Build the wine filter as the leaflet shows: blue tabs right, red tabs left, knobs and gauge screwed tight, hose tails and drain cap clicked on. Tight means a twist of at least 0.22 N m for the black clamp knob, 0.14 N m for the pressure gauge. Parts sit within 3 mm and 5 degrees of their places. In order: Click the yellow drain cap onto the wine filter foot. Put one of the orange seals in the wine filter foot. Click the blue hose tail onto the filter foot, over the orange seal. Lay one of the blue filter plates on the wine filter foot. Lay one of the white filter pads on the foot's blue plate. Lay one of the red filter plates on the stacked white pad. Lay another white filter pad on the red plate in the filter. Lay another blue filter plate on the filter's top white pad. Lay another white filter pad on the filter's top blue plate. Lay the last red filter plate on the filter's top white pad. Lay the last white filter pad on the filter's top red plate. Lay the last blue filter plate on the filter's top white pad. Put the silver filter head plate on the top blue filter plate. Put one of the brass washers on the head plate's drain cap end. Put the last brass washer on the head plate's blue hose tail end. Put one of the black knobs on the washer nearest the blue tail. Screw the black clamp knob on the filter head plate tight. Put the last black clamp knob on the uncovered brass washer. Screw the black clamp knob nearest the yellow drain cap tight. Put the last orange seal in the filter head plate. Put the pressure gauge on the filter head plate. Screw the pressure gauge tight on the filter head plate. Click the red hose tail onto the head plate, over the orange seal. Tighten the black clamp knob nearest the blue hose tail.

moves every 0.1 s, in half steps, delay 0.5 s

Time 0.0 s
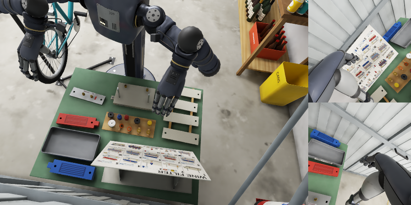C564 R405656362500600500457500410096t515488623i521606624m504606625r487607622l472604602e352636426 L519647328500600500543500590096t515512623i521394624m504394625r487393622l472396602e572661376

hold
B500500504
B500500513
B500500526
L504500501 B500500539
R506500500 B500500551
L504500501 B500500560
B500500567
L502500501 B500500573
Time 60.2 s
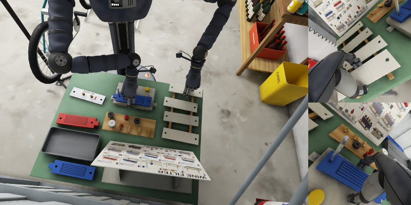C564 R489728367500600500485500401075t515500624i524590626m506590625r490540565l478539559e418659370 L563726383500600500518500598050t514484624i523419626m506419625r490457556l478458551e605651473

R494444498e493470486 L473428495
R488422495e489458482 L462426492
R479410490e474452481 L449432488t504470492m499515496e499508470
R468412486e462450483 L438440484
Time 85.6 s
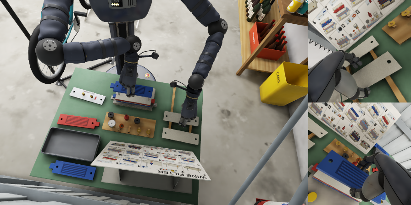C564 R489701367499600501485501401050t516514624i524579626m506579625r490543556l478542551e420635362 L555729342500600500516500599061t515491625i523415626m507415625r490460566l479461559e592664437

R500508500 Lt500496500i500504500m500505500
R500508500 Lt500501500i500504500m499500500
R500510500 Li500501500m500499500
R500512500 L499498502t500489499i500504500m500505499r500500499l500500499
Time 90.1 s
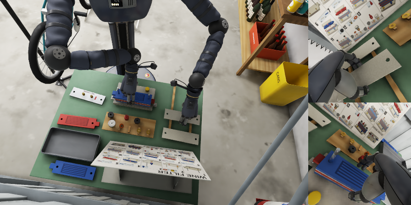C564 R489720367500600500484500401066t515506625i524587625m506587625r490541562l479539556e422645364 L555726342500600500516500599050t515486624i524421625m506421625r490457556l478459551e593663437

R463416482499498502500r500499501 L486416504
R443430475r500499501 L478414507t503469493e513466490
R425456465 L467416511
R412486459i499499500 L457422516
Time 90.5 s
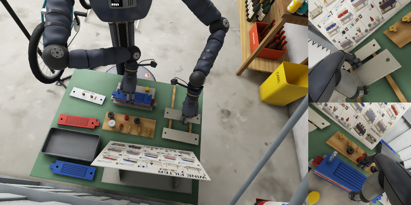C564 R488713367500600500484500401066t515506625i524587625m506587625r490541565l478539558e420641363 L554720342500600500516500599050t515486624i524421625m506421625r490457556l478459551e594660437

R407512455501498498500t500506500i499496500m500497500l501500499e391484523 L445432521
R407528458t500502500i500498500m500498500l501500500e400492531 L435442524
R409538459t500508500i500496500m500495500r500500499l500500499e406500536 L427458527
R410542457t500499500i500501500m500501500r500500501l500500501e414504539 L423470529
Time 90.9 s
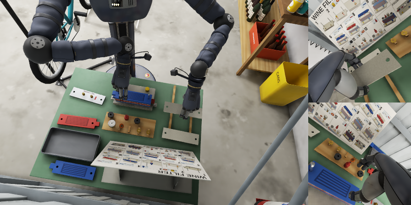C564 R477698361499600499485499401066t515506625i524587625m506587625r490540566l478539560e406630362 L550702344500600499516501599050t515486624i524421625m506421625r490457556l478459551e597654436

R409544456500498500500m500501500e421502543 L417484532
R410544457r500500501e424502546 L415492532
R410544457e435504545 L412500533500502500500
R412544459e442502543 L412506533
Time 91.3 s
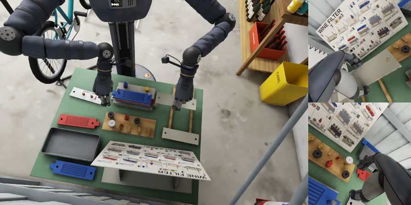C564 R457703352500600500486500401059t515510625i524584625m506584625r490540566l479539559e384628368 L537689349500600499516501599050t515486624i524421625m506421625r490457556l478459551e596652432

R416544460e455504538 L413510534
R425548465500498500500e466506531 L417512532t504468493
R443550475 L422516530
R463548484 L430522527
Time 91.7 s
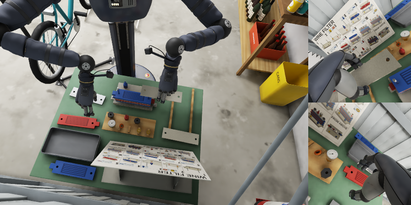C564 R438712343500600500487500401061t515509625i524585625m506585625r490540567l479539560e368629378 L519687356500600499516501599050t515486624i524421625m506421625r490457556l478459551e589656424

R482538493 L444532523
R495524496497500500500 L457538516
R501510498 L472542511499500502500
L485542508
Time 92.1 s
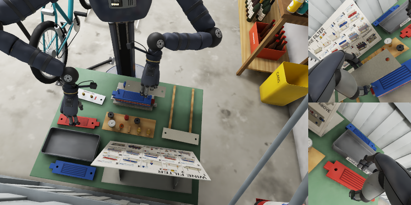C564 R422723336500600501489501401061t515509625i524585625m506585625r490540567l479539560e361630385 L501690363500600499517501599050t516486624i524421625m506421625r490457556l478459551e578662416

R502500501 L493530505
L499520502
hold
hold
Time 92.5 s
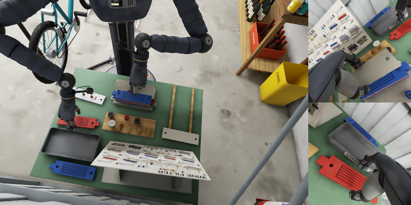C564 R419729334500600500489500401061t515509625i524585625m506585625r490540567l479539560e361633385 L491698366500600499516501599050t516486624i524421625m506421625r490457556l478459551e571668415

L500500500
Lt501468493
hold
R500504500 L500502500498502499500
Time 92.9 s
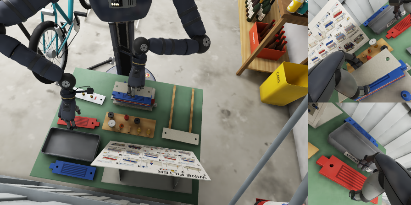C564 R419729334500600500488500401061t515509625i524585625m506585625r490540567l479539560e361633385 L490702367500600499516501599050t516486624i524421625m506421625r490457556l478459551e570670416

R500510500 L500502500500502497500
R500516503 L500504500
R500520503 L500506500
R500520500 L500510500
R501514498t500504500i500496500m500496500 L501508498
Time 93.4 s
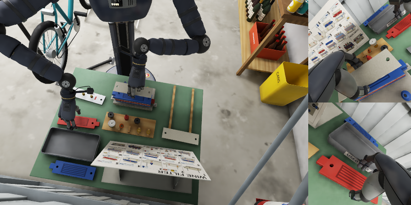C564 R419729335500600500488500401061t515509625i524585625m506585625r490540567l479539560e361633385 L490703367500600499517501599050t515486624i524421625m506421625r490457556l478459551e570670416

R500506500i500495500m500495500 L501508498
Rt500504500i500495500m500495500 L500508500
Rt500504500i500495500m500495500 L500508500
R500500500t500499500i500495500m500500499 L500508500
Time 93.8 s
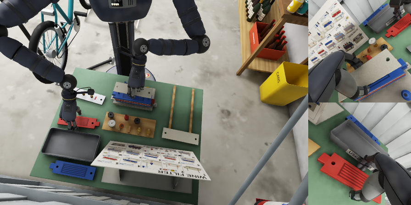C564 R419733335500600500489500401061t515509625i524585625m506585625r490540567l479539560e363636384 L490704367501600499517501598050t515486624i524421625m506421625r490457556l478459551e570671417

Rt501510499m500495499r500500498l500500499 L502512501
Rt501522497i499491499m500490498r500500497l500500497 L502512501
R500496500t502532493i499487498m499486497r500500497l501500497 L500512500
R500492500r500500497l501501497 L500512500e500498497
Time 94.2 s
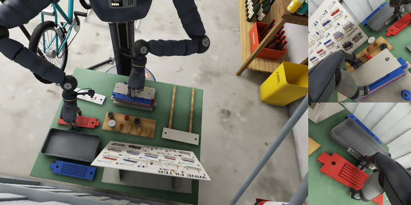C564 R419734335500600500489500401054t515512625i524580625m506580625r490540567l479539560e363636384 L490706367501600499517501598050t515486624i524421625m506421625r490457556l478459551e570671417

R500486500t502532493i499484497m499484496r500500497l501501497e500488497 L499512502
R500480500t502531493r500500497 L500512500
R500478500r500500497l500500498 L500512500
R500478500 L502512501
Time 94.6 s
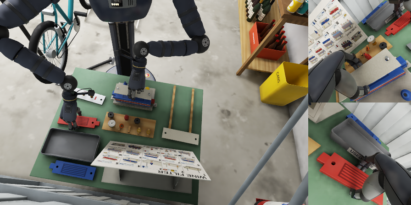C564 R419734335500600500489500401051t515513624i524579625m507579625r490540564l478539558e363636384 L490708367501600499517501598050t515486624i524421625m506421625r490457556l478459551e570672418

R502482501m500484496r500501497l500500498 L499512502
R500488500 L500512500
L500510500
R500498500r500501499l500501499 L502510501
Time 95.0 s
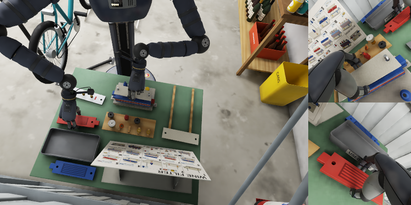C564 R419730335500600500488500401050t515514624i524579625m506579625r490540560l479540554e362633384 L490711366501600499517501598050t515487625i524421625m506421625r490457556l478459551e570672418

L502512501
L500512500
Rr499501499l500501499 L500512500
L499512502
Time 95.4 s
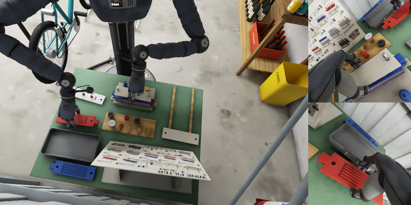C564 R419727335500600500488500401050t515514624i524579625m506579625r490541558l479540553e361632385 L490713366501600499517501599050t515486625i524421625m506421625r490457556l478459551e570673419

L499512502
L500510500
L502508501
L502504501
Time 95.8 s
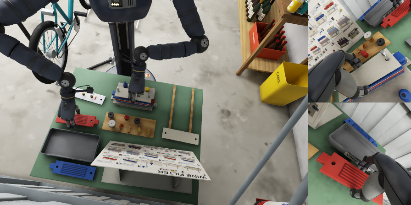C564 R419727335500600500488500401050t515514624i524579625m506579625r490542557l478541552e361632385 L490716366501600499517501598050t515487625i524421625m506421625r490457556l478459551e570674420

hold
hold
hold
hold
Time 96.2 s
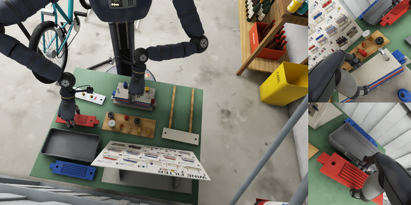C564 R419727335500600500488500401050t515514624i524579625m506579625r490542556l478542551e361632385 L490718367501600499517501598050t515486625i524421625m506421625r490457556l478459551e570675421

L502500501
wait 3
Lt501483497i499508499m500508498
Lt500501500i500501500m500501500
Lt500502500i500499500m500499500
Lt500502500i500497500m500497500
L502500501501500498500t500503500i500496500m500496500
Lt500507500i500492500m500492500r500501502l500501502
Lt500505500i500494500m500494500r500502504l500501504
Lt499502500i500498500m500497500r500501503l500501503
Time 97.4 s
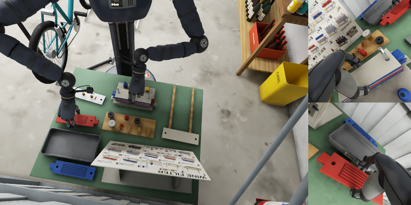C564 R419727335500600500488500401050t515514624i524579625m506579625r490542556l478542551e361632385 L490718367501600499517501598053t516488624i524420625m506421625r490457556l478459551e570675421

L498492499r500501506l501501505
Rt503532493r500501499 L500478500
R502492501 L505454497t500499500r500501505l501501504
R502478501 L513430490l500500502e513468479
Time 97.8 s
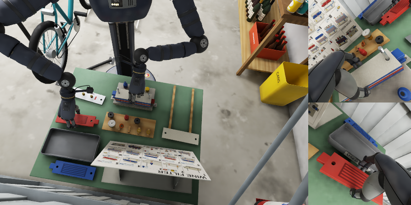C564 R419727335500600500488500401050t515514624i524579625m506579625r490542556l478542551e361632385 L491718367502600499517500599061t516492625i524415625m506416625r490458557l478459552e570675421

R507458504 L525422480e522458477
R515440507 L543428468
R526430512 L559448456
R541428517 L569474446
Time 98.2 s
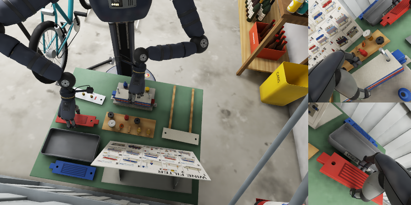C564 R419727335500600500489500401050t515514625i524579625m506579625r490543556l478542551e361632385 L491715367501600499517500598066t515494625i524413625m506413625r490460564l479461558e570674420

R554434523502502501500e518474479 L576498441t500497500i500501500m500502500
R565444529e533480468 L582514438499502502500t500490500i500505500m500505499r500499498l500500498
R571452531e542486463 L582524438t500496500i500502500m500502500r500499500l501500500
R576458534e552488458 L579528438t500502500r500500501l500500501
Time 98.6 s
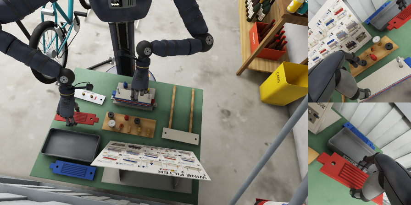C564 R421718336500600499488499401050t515513625i524579625m506579625r490543556l478542551e359628386 L497700361501600499517501598066t515494624i524413625m506413625r490460566l479461560e576665416

R578462535500502500500e563490454 L578530440500500500500i500498500l500500501
R579464536e567494455 L578532440m500499500
R579464536e573492457 L579530438
R581464535e579490460 L579528438499500502500
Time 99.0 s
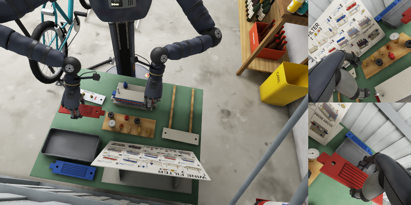C564 R432705340500600500488500401050t515513625i524578625m506579625r490543556l478542551e362624382 L511699350501600499518500598060t515490625i524415625m506415625r490460565l479461559e582661419

R581464535500502500500e582492462 L576530441
R579466536e588492467 L569536446
R578468535e589490473 L560540454500500500500
R578472535500502500500 L548548465
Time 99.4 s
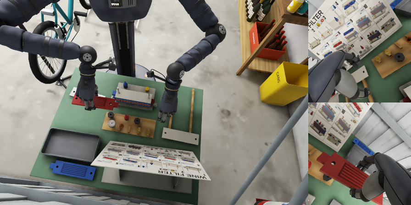C564 R450696348500600500487500401050t515513625i524578625m506579625r490543556l478542551e379622371 L530707335501600500519500598062t515492625i524415625m506415625r490460566l479461560e586658421

R575484535 L532552475
R571498534 L519552484
R562514529e578512495 L508542494
R551532523 L503530500
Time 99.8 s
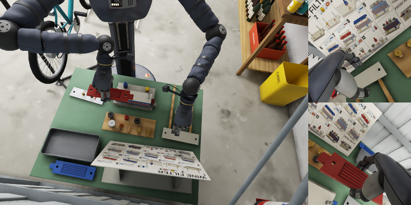C564 R465689355500600499486499401050t515513625i524578625m506579625r490543556l478542551e393621365 L544713324500600500519500598062t515492625i524415625m506414625r490460566l479461560e585657419

R538546517 L502516501
R522554511
R510550506500502500500
R503536503
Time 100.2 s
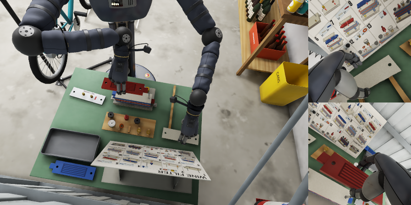C564 R483686363499600499485499401050t515513625i524578625m506579625r490543556l478542551e416622361 L552725318500600500519500598062t515492625i524415625m506414625r490460566l479461560e579661416

R500520500 L500500500
R499508502 L500500500
hold
hold
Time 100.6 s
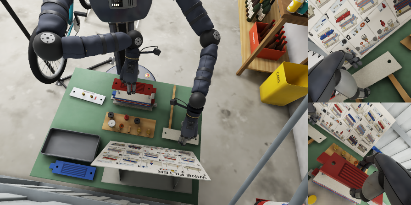C564 R491697366499600500484499401050t515513625i524578625m506579625r490543556l478542551e423629361 L553728318500600500519500598062t515492625i524415625m506414625r490460566l479461560e579662416

hold
R500500500 L500502500
R500502500500498500500 L500508500
R500506500 L500514500
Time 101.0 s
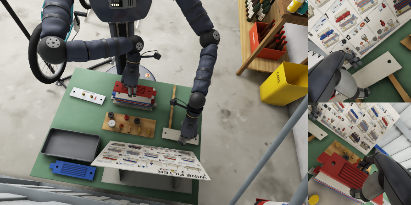C564 R491701366499600500484499401050t515513625i524578625m506579625r490543556l478542551e424631362 L553728318500600500519500598062t515492625i524415625m506414625r490460566l479461560e579662416

R500506500 L498518499
R499508502 L497516500
R499508502 L499512502t500496500i500504500m500504500
R500508500 Lt500495500i500505500m500505500
R500506500 Li500505500m500505500
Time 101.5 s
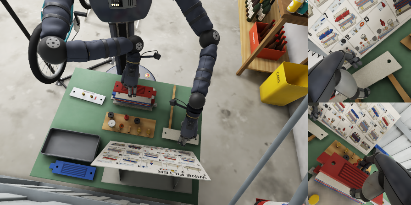C564 R491701366499600500485499401050t515513625i524578625m506579625r490543556l478542551e424631362 L553729317500600500519500598062t515492625i524415625m506414625r490460566l479461560e578662416

R500508500 Lt500496500i500505500m500505500
R500510500e504500501 Lt500501500i500505500m500502500
R500510500 Lt501490499m500504499r500500499l500500499
R502510501 Lt502477497i499508499m500509498r500500497l501500497
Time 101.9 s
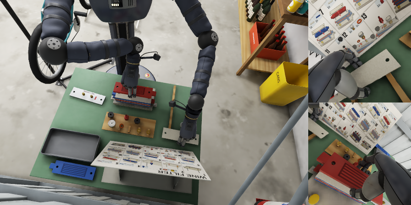C564 R491703366499600500485499401050t515513625i524578625m506579625r490543556l478542551e424633362 L552732317500600500519500598056t515489625i524418625m506418625r490460566l479461560e577664416

R500512503 L500496500t502467493i499513498m499513497
R499512502 L500492500t502470494r500500497l501500497
R500512500 L500484500t502469493i499517497m499516496r500500497
R500510500 L500480500l500500498
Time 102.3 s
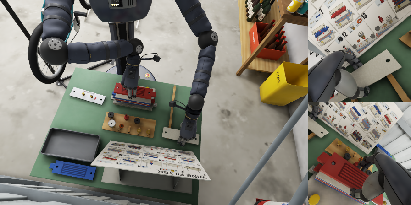C564 R491705366499600499485499401050t515513625i524578625m506579625r490543556l478542551e424633362 L553732317500600500519500598053t515489625i524421626m506421625r490460566l478461559e577663416

R500510500 L500478500m500516496r500500497l500500498
R499512502 L499480502
R499512502 L499484502r500500497l500499498
R500512500 L500488500
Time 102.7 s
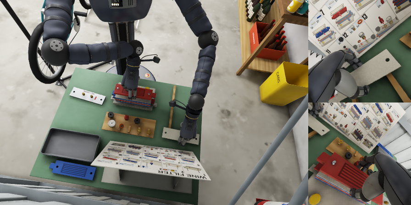C564 R491708366499600500485499401050t515513625i524578625m506579625r490543556l478542551e425635362 L553731317500600500519500598050t515486625i524421626m506421625r491460562l479461556e578663416

R500510500
R500510500 L500498500r499499499l500499498
R500512500
R500512500
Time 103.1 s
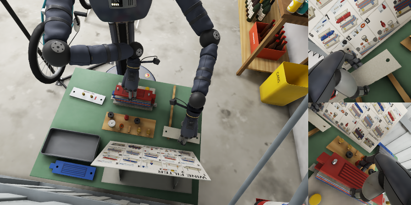C564 R491710366499600500485499401050t515513625i524578625m506579625r490543556l478542551e425636363 L553727317500600500519500598050t515486625i524421625m506421625r491460559l479461554e579662416

R499510502 Lr500499499l500499499
R499510502
R500508500
R500504500e506496500 Li498516497r500498499
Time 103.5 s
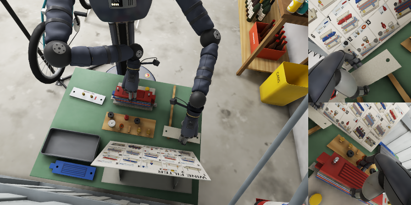C564 R491713366499600500485499401050t515513625i524578625m506579625r490543556l478542551e425638363 L553726317500600500519500598050t515486625i524421625m506421625r490459557l478459551e579661416

hold
hold
hold
hold
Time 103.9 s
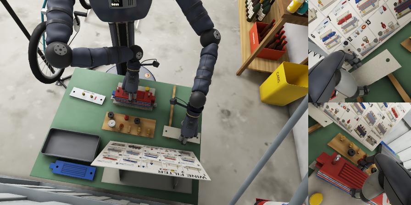C564 R491716366499600500485499401050t515513625i524578625m506579625r490543556l478542551e425640363 L553726317500600500519500598050t515486625i524421625m506421625r490459556l478458551e579661416

hold
R500500500t502524495i498488498m500488497
Rt501508499i499496499m500496499
Rt500499500i500501500m500501500
Rt500498500i501502500m500502500
Rt500497500i500503500m500503500
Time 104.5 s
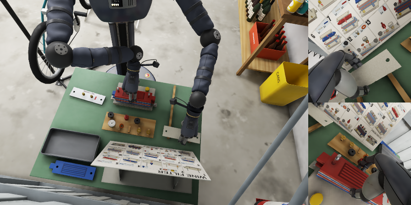C564 R491716366499600499485499401050t515513625i524578625m506579625r490543556l478542551e426639363 L552726317500600500519500598050t515486625i523421625m506421625r490457556l478458550e579661416

Rt500497500i500504500m500504500
Rt500494500i500506500m500506500r500498504l501498503
Rt500496500r500499503l500499503
Rt500499500r500498506l501498505
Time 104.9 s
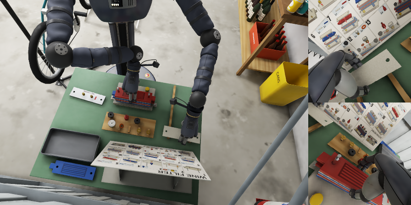C564 R491716366499600500485499401054t515511625i524580625m507580625r490543556l478542551e426639363 L553726317500600500519500598050t515486625i523421625m506421625r490457556l478458550e579661416

Rr500499504l500499503
R500498500
R500490500r500500502l500500502
R497480497r500500502
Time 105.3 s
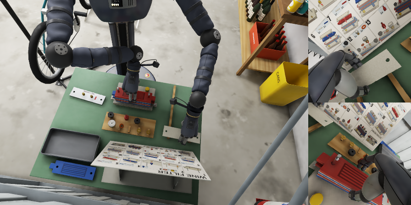C564 R491716366499600500485499401065t515506625i524586625m507586625r490541558l478541553e426639363 L553726317500600500519500598050t515486625i523421625m506421625r490457556l478458550e579661416

R491464489r500500502
R484454479499500502500i500499500r500500503l501500502 L500498500
R471460460t500505500i500497500m500497500r500500501 L497490500
R457476442500500500500t500502500i500499500m500499500r500500501e441468495 L496482502
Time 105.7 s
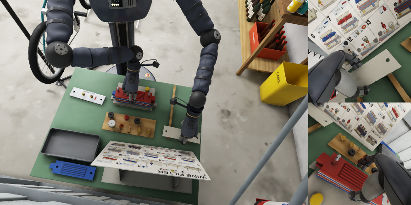C564 R491715366499600500485499401065t515506625i524587625m507587625r490540562l478540556e426639363 L553726317500600500519500598050t515486625i523421625m506421625r490457556l478458550e579661416

R447494426t500507500i500496500m500496500e433472498 L491468508
R443506419t500499500i500501500m499500500e432480503 L479458516
R440514420i500501500m500501500e434490507 L466452524
R441514418e437494509 L457452535
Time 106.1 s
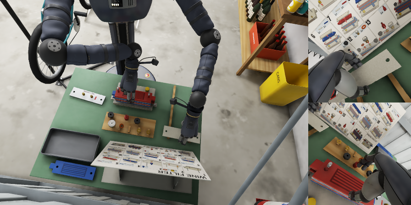C564 R487707362499600499485499401063t515507625i524586625m507586625r490540566l479539559e420633362 L552725318500600500519500598050t515486625i523421625m506421625r490457556l478458550e579661416

R439516417e444494510 L449454541
R439516417500502500500e453492509 L443456546
R441516418 L439456547500498500500e512492508
R441516418 L439456547
